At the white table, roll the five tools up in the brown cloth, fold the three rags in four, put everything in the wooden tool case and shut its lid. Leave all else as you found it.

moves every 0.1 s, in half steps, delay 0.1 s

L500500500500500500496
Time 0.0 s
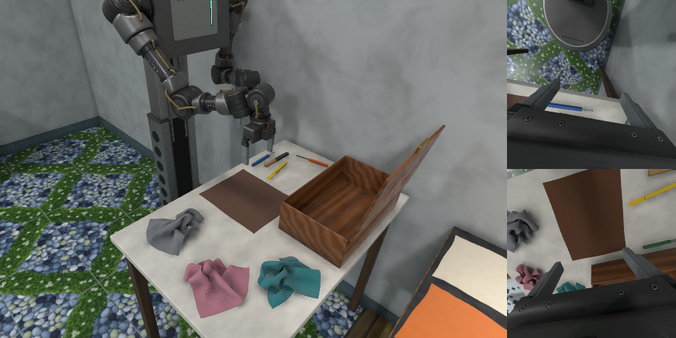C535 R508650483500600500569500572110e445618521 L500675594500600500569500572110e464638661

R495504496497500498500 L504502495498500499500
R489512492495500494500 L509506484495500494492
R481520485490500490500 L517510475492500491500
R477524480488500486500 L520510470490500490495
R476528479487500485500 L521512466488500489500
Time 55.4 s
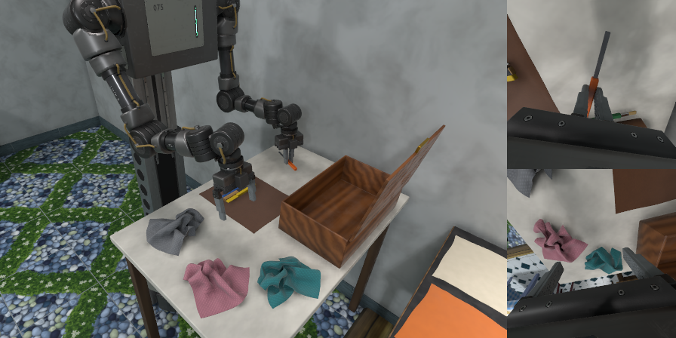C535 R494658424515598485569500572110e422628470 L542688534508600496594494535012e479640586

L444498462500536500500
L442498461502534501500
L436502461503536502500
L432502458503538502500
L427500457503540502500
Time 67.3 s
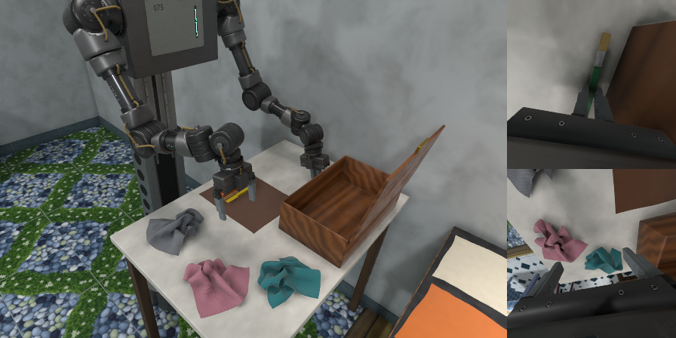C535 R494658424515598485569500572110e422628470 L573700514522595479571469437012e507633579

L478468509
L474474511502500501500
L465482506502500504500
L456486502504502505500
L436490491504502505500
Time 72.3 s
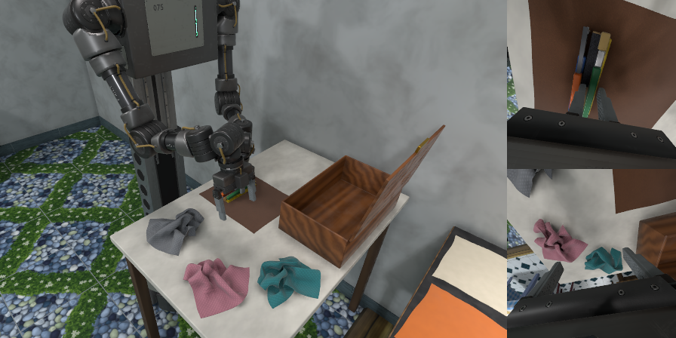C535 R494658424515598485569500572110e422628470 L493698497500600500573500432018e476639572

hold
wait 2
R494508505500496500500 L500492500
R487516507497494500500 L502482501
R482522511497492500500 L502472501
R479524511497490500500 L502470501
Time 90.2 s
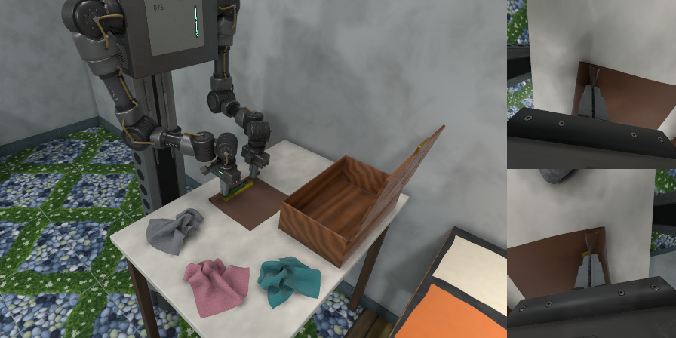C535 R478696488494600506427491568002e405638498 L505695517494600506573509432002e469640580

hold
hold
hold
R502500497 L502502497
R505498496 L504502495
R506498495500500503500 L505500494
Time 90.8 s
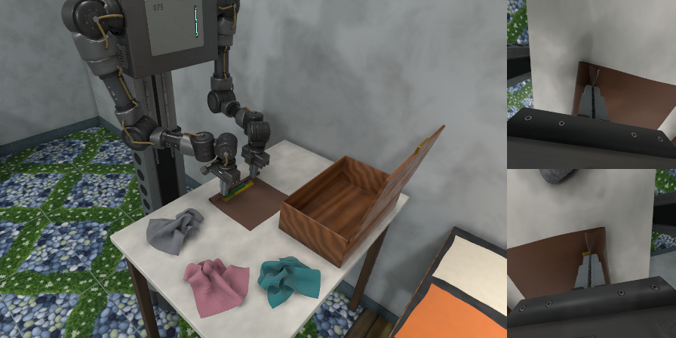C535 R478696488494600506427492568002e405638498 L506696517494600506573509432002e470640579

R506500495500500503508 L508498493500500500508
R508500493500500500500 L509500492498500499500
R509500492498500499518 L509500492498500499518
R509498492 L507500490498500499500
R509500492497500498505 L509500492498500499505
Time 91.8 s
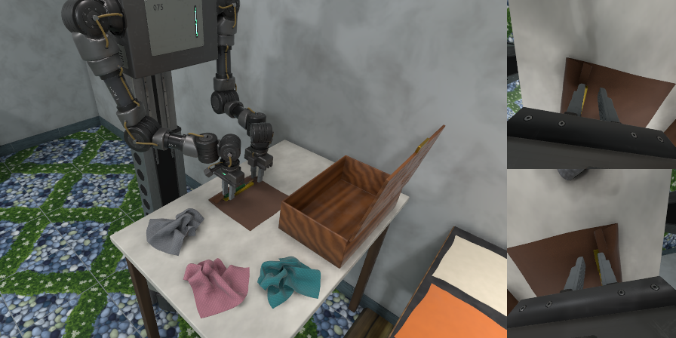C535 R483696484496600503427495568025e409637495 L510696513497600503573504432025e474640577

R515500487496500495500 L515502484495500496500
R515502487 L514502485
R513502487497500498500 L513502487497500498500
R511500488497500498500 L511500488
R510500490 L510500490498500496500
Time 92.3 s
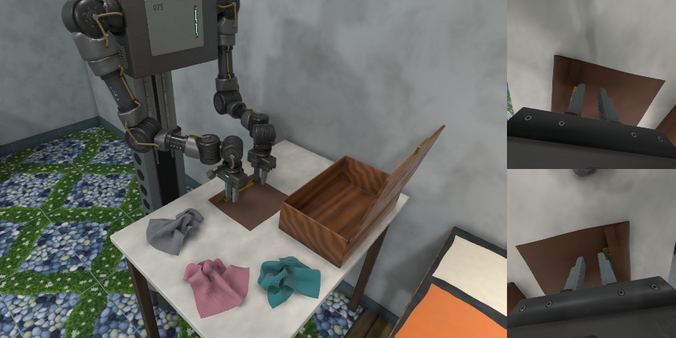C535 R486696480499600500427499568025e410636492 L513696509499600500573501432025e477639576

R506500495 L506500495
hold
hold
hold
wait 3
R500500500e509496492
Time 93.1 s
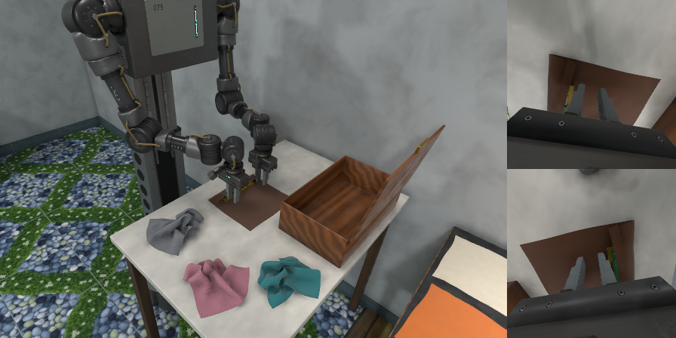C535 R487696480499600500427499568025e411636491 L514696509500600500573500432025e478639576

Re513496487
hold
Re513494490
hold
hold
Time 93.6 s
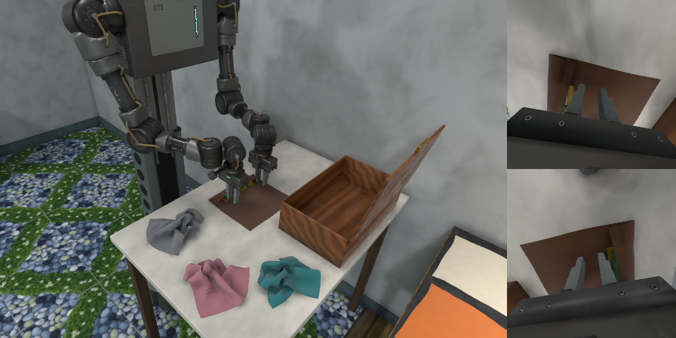C535 R487696480499600500427499568025e413635490 L514696509500600500573500432025e478639576

hold
hold
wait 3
R502494491497500500500 L507494498
R503490480496500502500e501500496 L515488494
R505486471495500504500 L523484490
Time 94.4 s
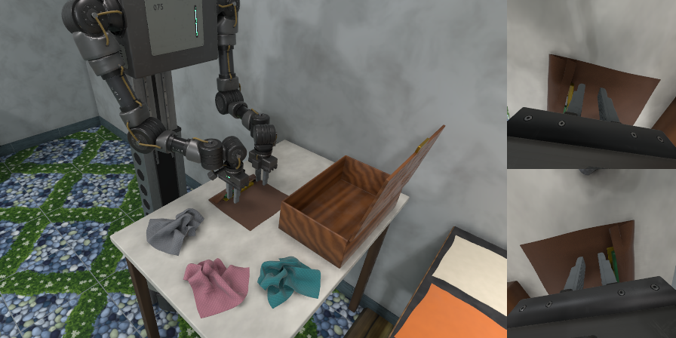C535 R487696479499600500427499568025e414635489 L515696508500600500573500432025e478639576

R504484468495500504500 L525484487
R509486469495500504500 L525486487
R512490471 L527490485500500503500
R517496475 L528494483
R524500475499500502500 L529500479500500500500
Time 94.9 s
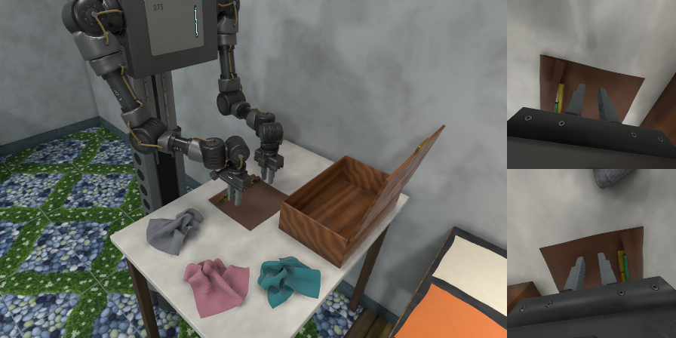C535 R489692472496600496427500568025e416633486 L521692506500600500573500432025e481638571

R528504473 L531504476
R532506471 L532508474
R533510470 L536508472
R531510469 L533510473
R530510470 L533510473
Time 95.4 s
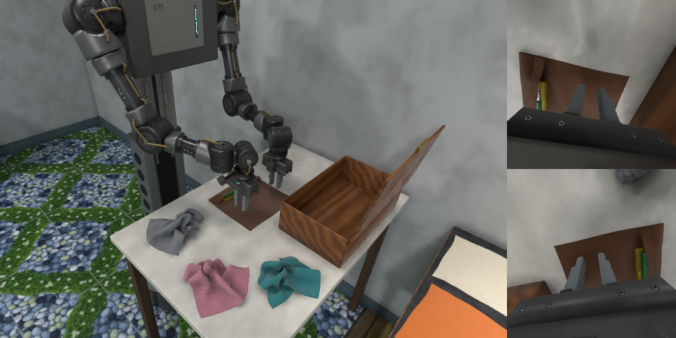C535 R496694465495600496427500568025e426628478 L529694499500600500573500432025e490635563

R530510470 L532510471
R529510472 L531510473
R527510475 L527510475
R523508480 L523508480
R519506485 L519506485
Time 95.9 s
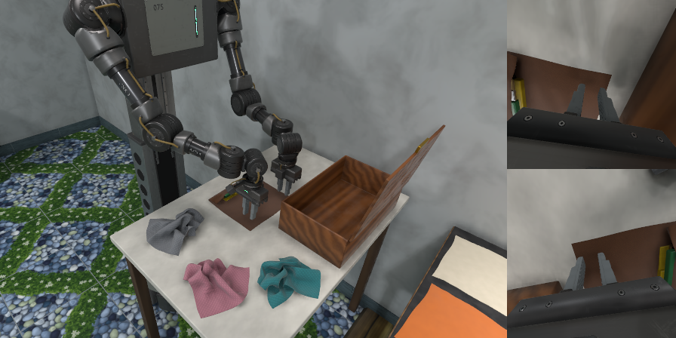C535 R503696458495600496427500568025e433622473 L536696493500600500573500432025e497631558

R512502491
hold
hold
R501506498 L501506498
R501514496 L502514497
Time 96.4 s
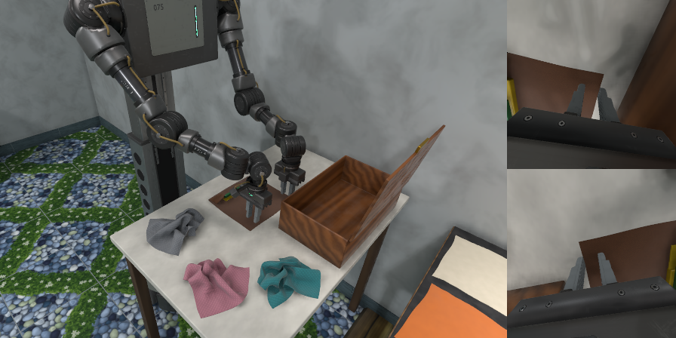C535 R505697456496600496427500568025e436619471 L538697491500600500573500432025e499629556

R504518495 L504520495
R504520495500498500500 L505522496
R504520498 L504520498
R502516497 L504516498
R501508498 L501508498
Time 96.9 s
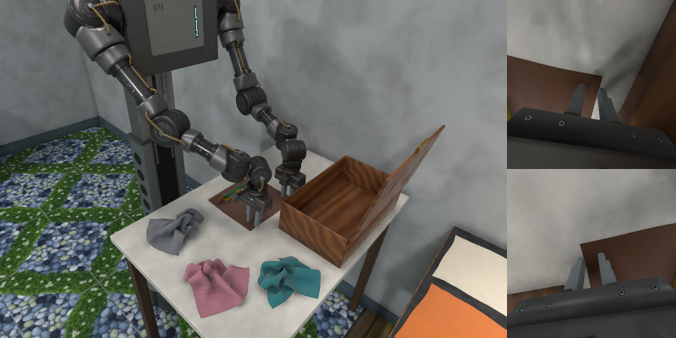C535 R506702455496600496427500568025e440616470 L539702490500600500573500432025e502628554

hold
hold
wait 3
R499502502
hold
hold
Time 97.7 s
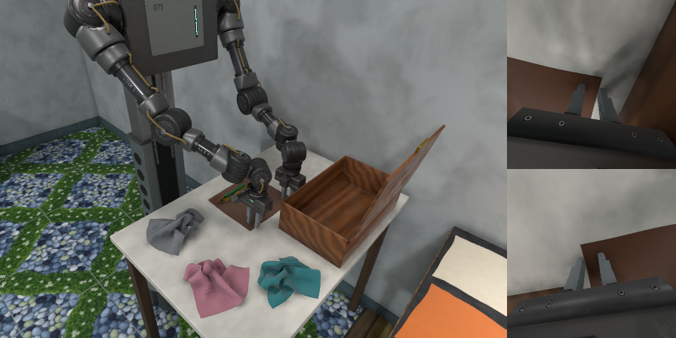C535 R506703455496600495427500568025e440616470 L540703490500600500573500432025e502628554

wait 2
R500502500 L500502500
R500504500 L500506500
R500506500 L500506500
R500508500500500500495 L500506500500500500496
L500508500
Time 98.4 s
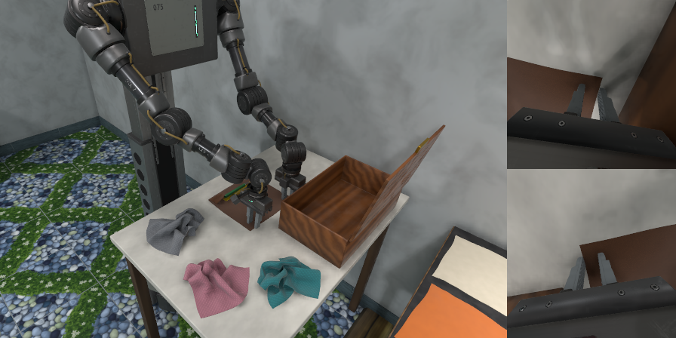C535 R506703455496600495427500568025e440615470 L540703490500600500573500432025e502627554

R500506500 L500508500500500500495
R500506500500500500500
R500506500500500500496 L500508500500500500496
L500506500
R498506499500500500495 L500506500500500500495
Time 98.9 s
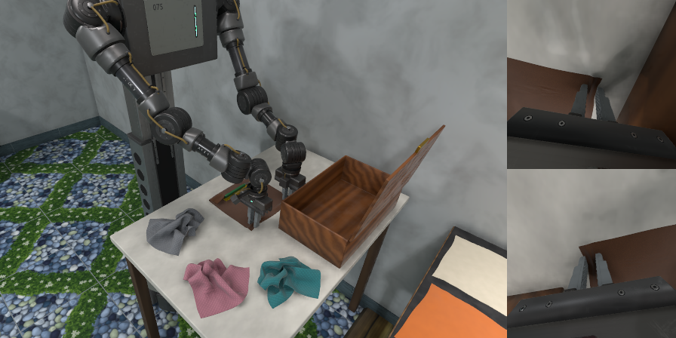C535 R506703455496600495427500568017e441615470 L540703490500600500573500432017e503627554

hold
R498506499500500500497 L500506500500500500497
hold
R498506499500500500497 L499508502500500500497
hold
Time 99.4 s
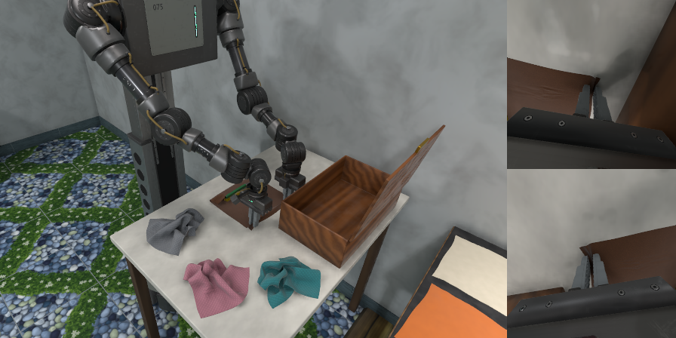C535 R506703455497600496426501568003e440616470 L539703490500600500573499432004e502628554

L500506500
hold
hold
L500508500
hold
L500506500
R498508499
hold
R498506499
L500508500
hold
hold
L500506500
hold
R498508499
hold
R498506499 L500508500
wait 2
L500506500
hold
R498508499
hold
R498506499 L500508500
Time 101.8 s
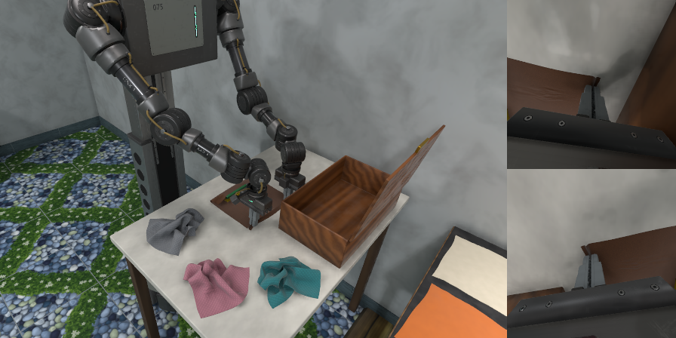C535 R506703455497600496426501568002e440616470 L539703490501600500573499432002e502628554

hold
hold
L500506500
hold
R498508499
L500508500
hold
R498506499
L500506500
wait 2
L500508500
R498508499
hold
R498506499 L500506500
hold
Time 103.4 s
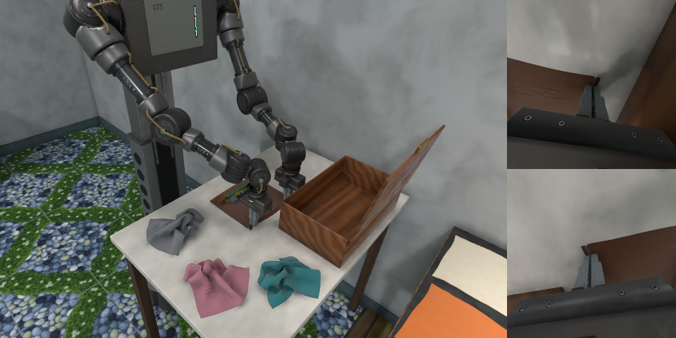C535 R506703455497600495426501568002e440616470 L539703490501600499573499432002e502628554

hold
L500508500
R498508499
hold
R498506499 L500506500
hold
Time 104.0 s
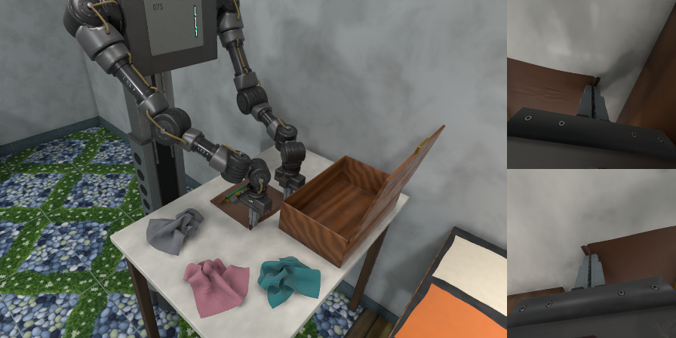C535 R506703455497600496426501568002e440616470 L539703490501600500573499432002e503628554

hold
L500508500
R498508499
hold
R498506499 L500506500
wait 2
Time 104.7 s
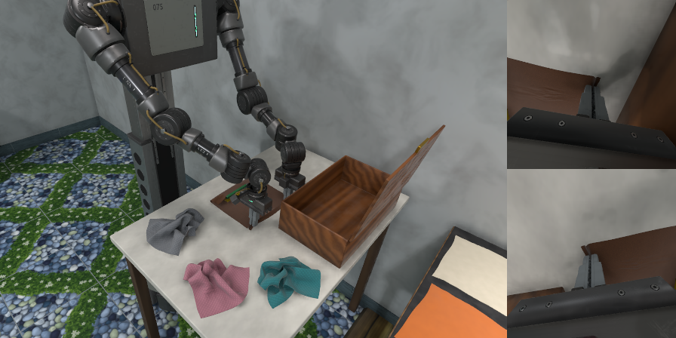C535 R506703455497600496426501568002e440616470 L539703490501600500573499432002e502628554

hold
hold
Re513486487
Re523474480
Re528466476
Re531466483
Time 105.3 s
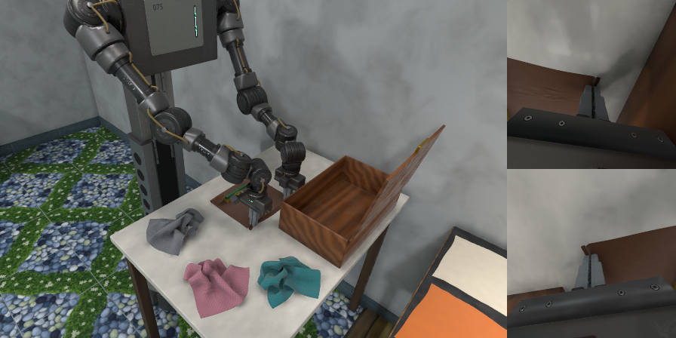C535 R506703455497600495426501568002e442614468 L539703490501600500573499432002e502628554

R498508499e532466491
Re534464498
Re538462504
Re540460510
Re543460520
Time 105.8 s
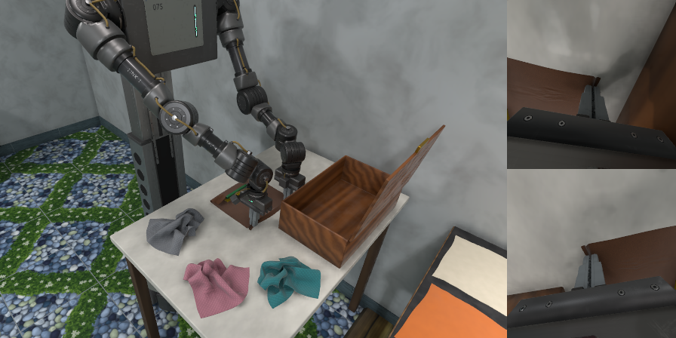C535 R506703455497600495426501568002e451603466 L539703490501600500573499432002e502628554

R498500499 L500500500
R497488500499502502500 L499488502
R496474502497502500500 L496474505500500500495
R492460504e476506459 L494460505498500499500
R487454507e471508455 L491454508497500498500
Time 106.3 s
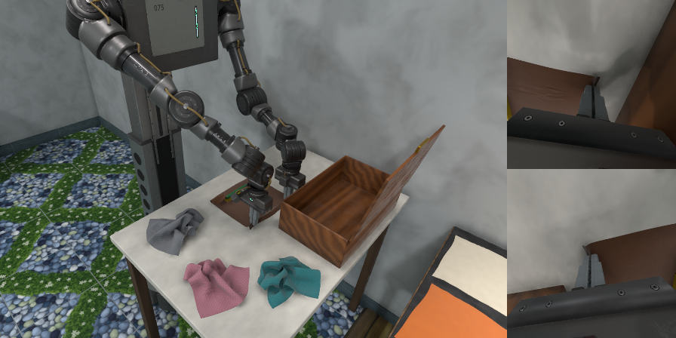C535 R506701455497600495427501568002e453600465 L539701490500600500573499432002e501629555

R487452510498500499500e470508460 L488452509
R487452513497500498500e469510464 L489452512498500496500
R487452513497500498500 L489452512498500496500
R485454513497500498500 L486454515497500498500
R482452517497500498500 L482452517497500498500
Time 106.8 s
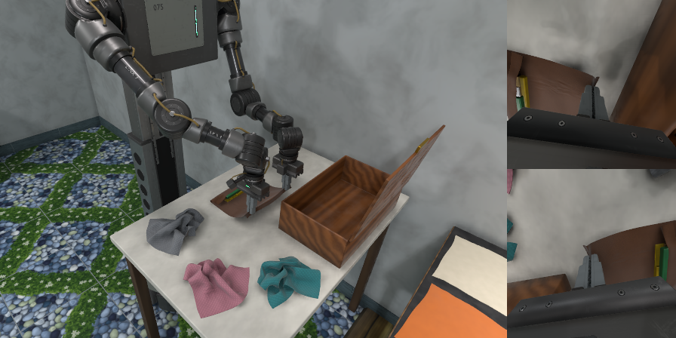C535 R503689458498600492427504568002e445603456 L537689493503600497573496432002e495632559

R487452520496500495500e491492476 L478456519497500498500
R487460517e508456456 L481464518498500496500
R481472515498500499500e514446455 L482472517
R476478515499500502500e509454464 L482474517498500499500
R476472522498500499500e509458469 L477470520497500498500
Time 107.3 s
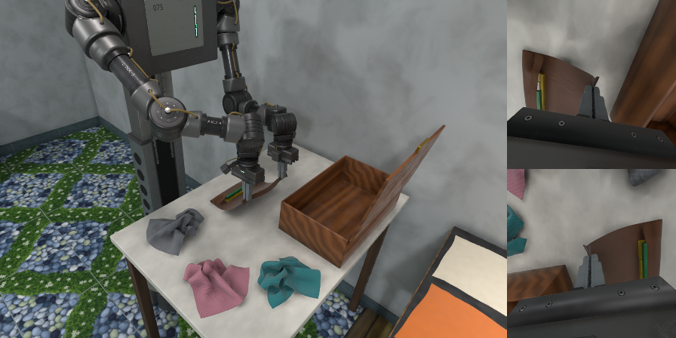C535 R499679462502599489427509568002e444596446 L532679497506600495573492432002e486635563

R471466525e509456469 L472468527
R464466531497500498500e509456472 L467468533498500496500
R465470533e510460480 L465470533498500496500
R466474535497500498500e513464487 L466474532497500498500
R466478535e513468493 L466478532497500498500
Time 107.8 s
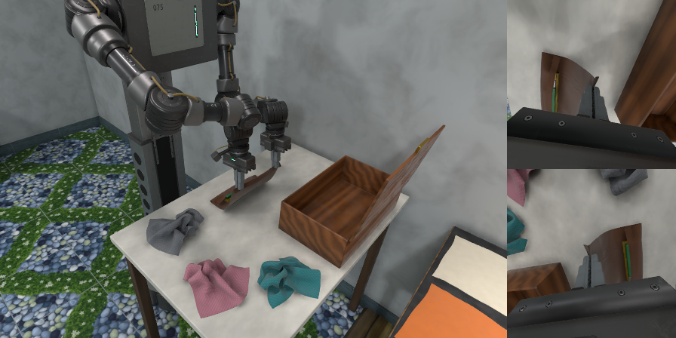C535 R492672468504599487427512568002e446588441 L525672503508599492573489432002e478637567

R465482533497500498500e514472495 L466484535497500498500
R465486533497500498500e514476501 L463486535498500496500
R462490536497498498500e516478505 L463490535498500496500
R465492536e518478509 L463494535497500498500
R467496533498500499500e520478510 L467498533497500498500
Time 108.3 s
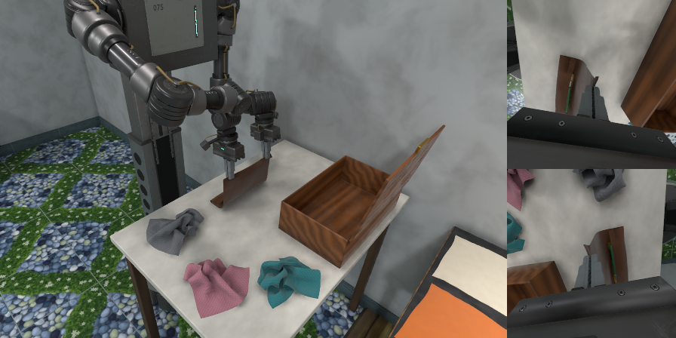C535 R484667477506599484428515567002e449582440 L517667511511599490572485433002e468639575

R473496525498500499500e519480512 L473498525
R483500515498500499500e512486507 L485498513
hold
hold
hold
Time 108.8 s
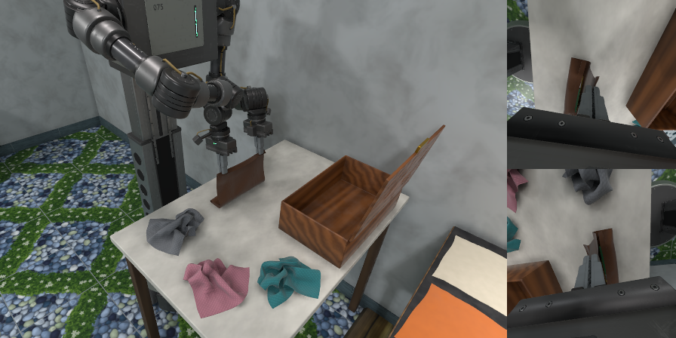C535 R478667482508598483428517567002e453578442 L511667517512599488572483433002e463640581

hold
hold
hold
hold
L500502500
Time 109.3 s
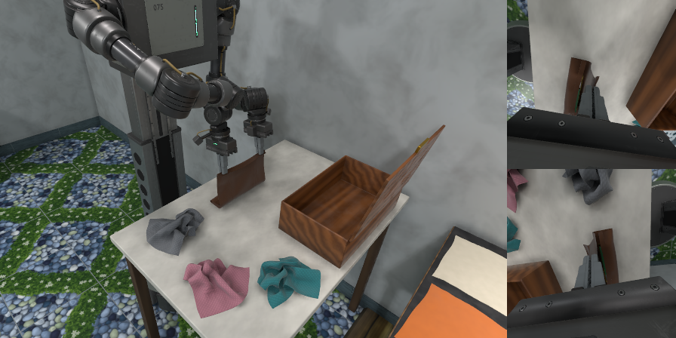C535 R478667482508598483428517567002e453578442 L512667517512599488572483433002e463640580

hold
hold
hold
hold
hold
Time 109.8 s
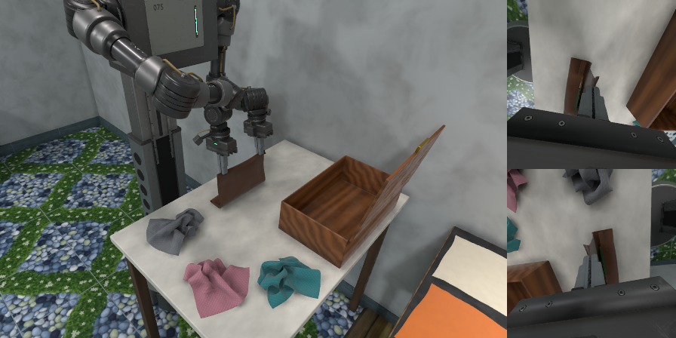C535 R478667482507598483428517567002e453578442 L512667517512599488572483433002e463640581

hold
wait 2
R489498512e508490503 L489498512
R479498521503500500500e514480508 L479498521
R470500530e520474513 L470500530502500501500
R466500532503500502500e522476517 L467500530
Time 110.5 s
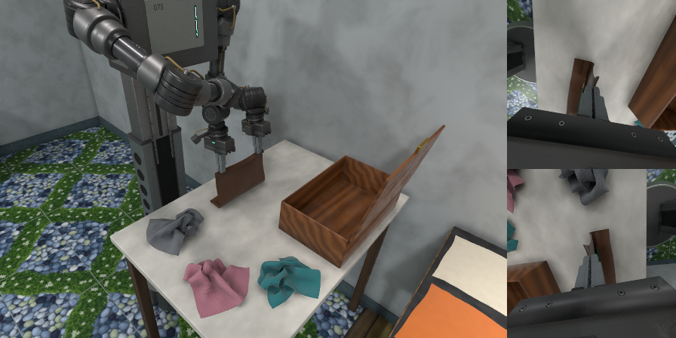C535 R475667485508598484428517567002e455575444 L508667520512599488572483433002e460639584

R466504532503500502500e523480523 L466504532503500502500
R467510530503500502500e522484524 L467510530
R468516529503500502500 L470518530503502502500
R471522528 L471522528
R470526530502500504500 L471524528502500504500
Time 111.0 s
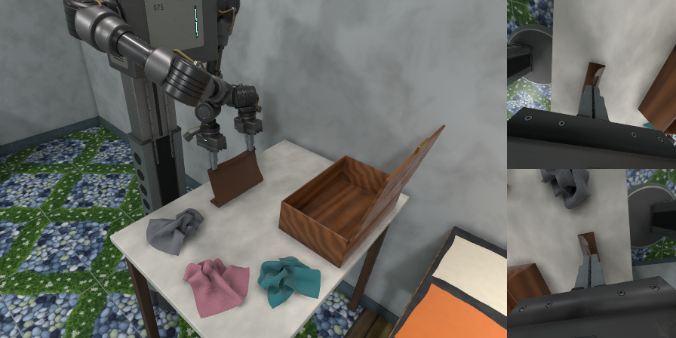C535 R468669492506599486427514567002e459572448 L501669527511599490572486432002e455639590

R471528528 L471528528
R473530525503500502500 L472532527502500504500
R475534523 L475534523503500502500
R476536522503500502500 L477536520
R479538521 L480538520502500501500
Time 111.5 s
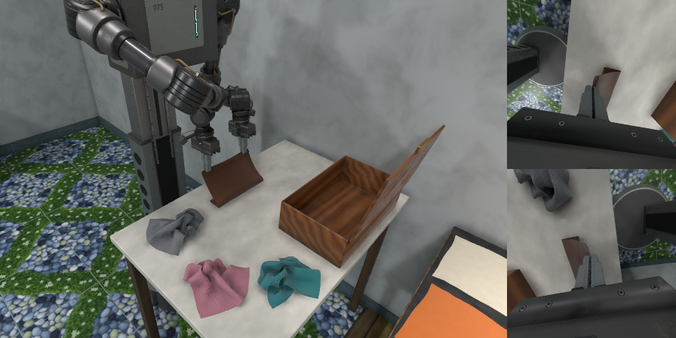C535 R461677498504599488427511568002e458580452 L495677533508599492572489432002e452638600

R481540518503500502500 L480542520502500504500
R485542516 L482542517
R486544512502500501500 L486544512503500502500
R487546510500500503500 L490546510
R491544508502500504500 L492546507
